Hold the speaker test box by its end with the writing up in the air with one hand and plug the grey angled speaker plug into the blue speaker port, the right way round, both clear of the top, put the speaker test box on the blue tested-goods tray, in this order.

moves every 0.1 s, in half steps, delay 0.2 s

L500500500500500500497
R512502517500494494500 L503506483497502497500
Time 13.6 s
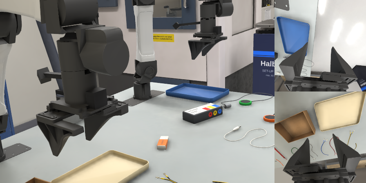C516 R464569405500600500565500576075 L554569604500600501565499576075

R530506543500484489500 L506514456494506494497
R549512570498474482500 L510522426491510492500
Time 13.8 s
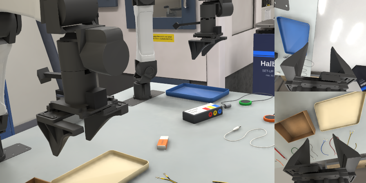C516 R465569406501600500564499577075 L554569603501600500565499576072

R563516590498466476500 L514526405489512489500
R572516601498462473500 L516530392486512489500
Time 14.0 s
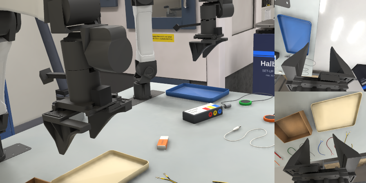C516 R469571412507600500558496582075 L555571597503600498567499574069

R576514608497460472500 L515532387484514487495
R576512608497460472500 L515534387484514487500
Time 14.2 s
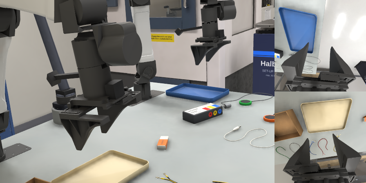C516 R476572421516599501547492588075 L557574587507600493570500571069

R574514608498460473500 L514534385486514486500
R572514607500460472500 L513534387486514486500
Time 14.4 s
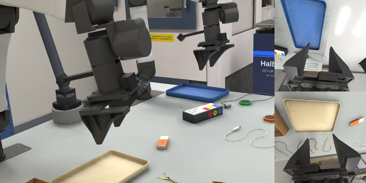C516 R483573432524597502534489593075 L559577576511599488574500568064

R571514608500460472500 L513532387486514486500
R571512608498462470500 L513532387484514487500
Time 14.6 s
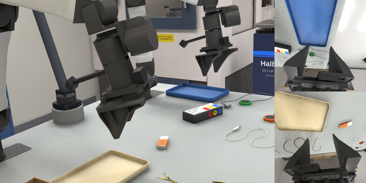C516 R490575442533594506521487597075 L560581565515597483577500564064

R571514608497460472500 L511532385484514487500
R571514608497460472500 L510530395486512489500
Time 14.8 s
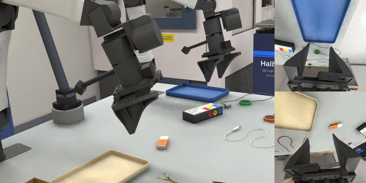C516 R497576452540591510507486599075 L562583555518596477580499560064

R571514608498460473500 L510524409489512489500
R571514608498462473500 L508518429491508492500
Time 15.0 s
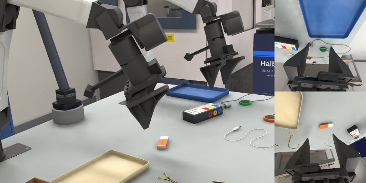C516 R503577462547587515493487599075 L563586545521594472582499557064

R569514607498462473500 L504514450494506494500
R569516607497460472500 L501510470
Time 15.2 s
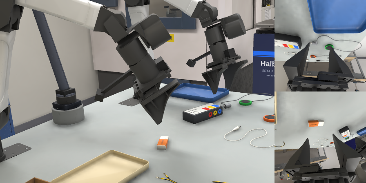C516 R510578472552583521480488597075 L564588538523592468584498554064

R568516608498460470500 L501504487499502499500
R565516605498462473500
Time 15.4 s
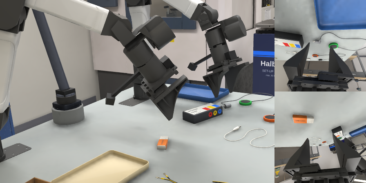C516 R516580482557578527467491594075 L564589534523591467585498553064

R559514594498466476500
R546512576498472482500
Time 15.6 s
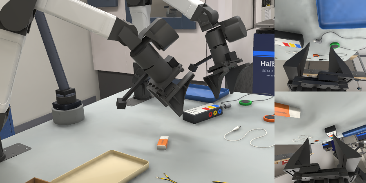C516 R522581492560572534455495589075 L564589534523591466585498553064

R533508555500480486500
R520504534500488492500
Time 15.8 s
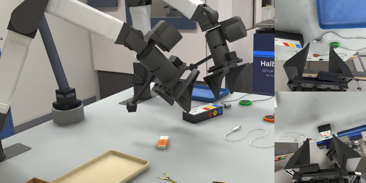C516 R527582499561569539447499585075 L564589534523591466585498553064

hold
hold
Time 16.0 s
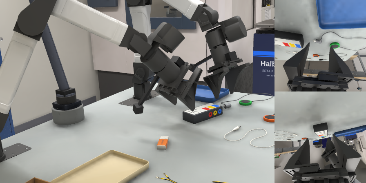C516 R529583503562567542443501582075 L564589534523591466585498553064

hold
R514518511 L500524500501502504497
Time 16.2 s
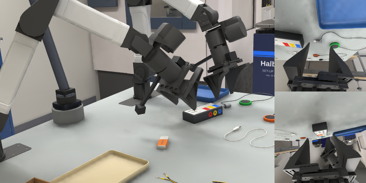C516 R530583503562567542443501582075 L564589534523591466585498553064

R527536521 L500544503503504506494
R534546525 L499546504504504507500
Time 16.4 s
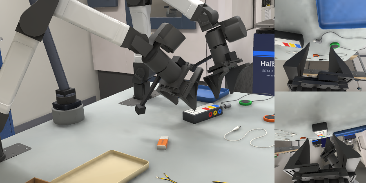C516 R530584504562567542442501582075 L564590534523592467585498553061

R533544526 L500534503
R529536522 L500520500
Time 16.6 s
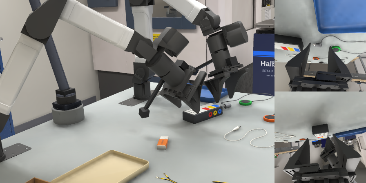C516 R533588506561567542442501582075 L564595534520593468586499551058

R521528515
R513516510
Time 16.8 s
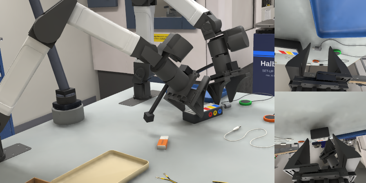C516 R536592509561566543442501582075 L564597534519593468586500551058

hold
hold
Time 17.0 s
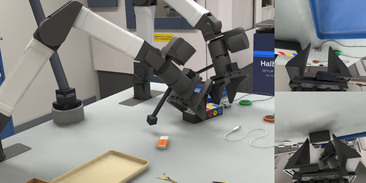C516 R537594510561567543442501582075 L564597534519593468586500551058

R503500500500500500500
hold
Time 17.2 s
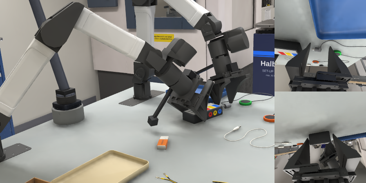C516 R537594510561567543442501581075 L564597534519593468586500551058

hold
R499502501500500500460 L500500500499500501467
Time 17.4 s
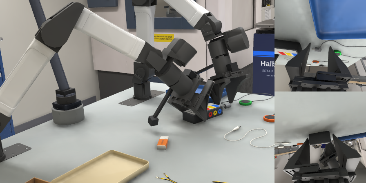C516 R538594510561567543442501581075 L564597534519593468586500551058

R499502501500500500460
R499502499500500500460
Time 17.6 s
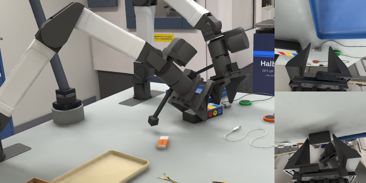C516 R538594510561566543442501581069 L564597534519593468586500551054

R500502500500500500460
R499502501499500501490 L501500499500502500485
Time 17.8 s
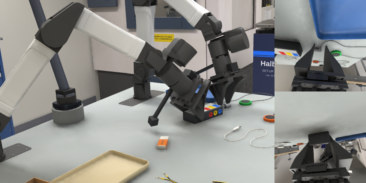C516 R538594510561566543442501581052 L564597534519593468586500551025

R500500500500500500490
R500500500500500500490 L500500500500500500500
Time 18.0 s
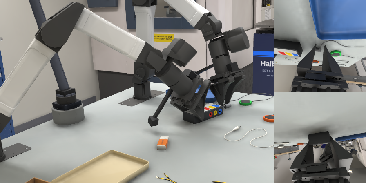C516 R538594510561567543442501581052 L564597534519593468586500551010

L501502496
L504502493500500500490
hold
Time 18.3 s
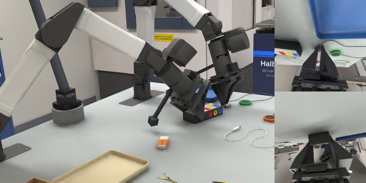C516 R538594510561567543442501581052 L564597534519593468586500551010

hold
hold
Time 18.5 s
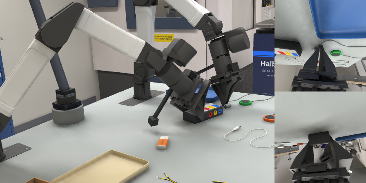C516 R538594510561567543442501581052 L564597534519593468586500551005

L501500499500500500505
hold
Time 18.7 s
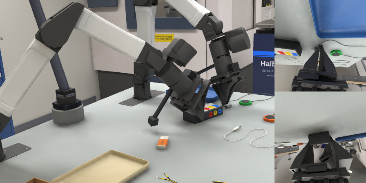C516 R538594510561567543442501581052 L564597534519593468586500551005

hold
hold
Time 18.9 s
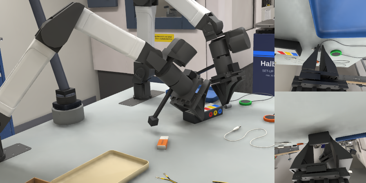C516 R538594510561567543442501581052 L564597533519593468586500551010

L503500497
L503500494
L503500494
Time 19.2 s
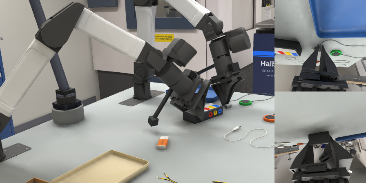C516 R538594510561567543442501581052 L565597533519593468586500551010

L503500497
hold
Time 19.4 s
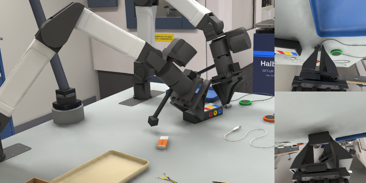C516 R538594510561567543442501581052 L565597533519593468586500551010

hold
L500502500500500500490
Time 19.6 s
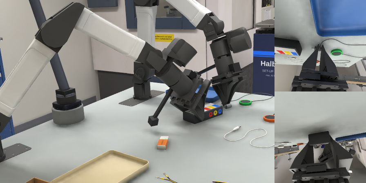C516 R538594510561567543442501581052 L565597533519593468586500551010

hold
hold
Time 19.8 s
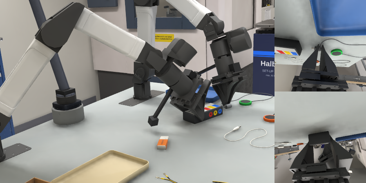C516 R538594510561567543442501581052 L565597533519593468586500551006

L500500500
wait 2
R499472499500498500500 L497472500501502501500
R493444499500494500500 L491444497501508501500
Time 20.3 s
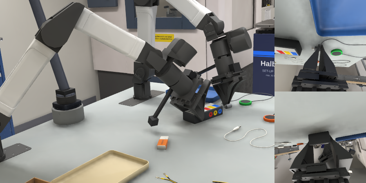C516 R538594510561567543442501581052 L565597533519593468586500551006

R479422496500478500500 L474432489503524500500
R466416492500462497500 L453438479504544501500
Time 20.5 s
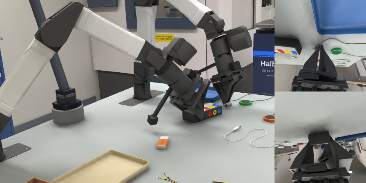C516 R537590509560568543441501581052 L565593532518593468587501549006

R452430486501450496500 L439452474504556501500
R443450484500442494500 L435466473504562501500
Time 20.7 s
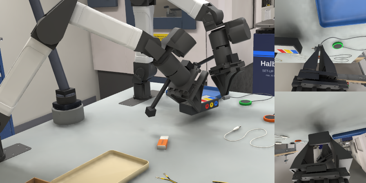C516 R534583508555568549433501574052 L561587531514593467592500538006

R442474485500440494500 L435478473504562501500
R442490485500440497500 L435484473504562501500
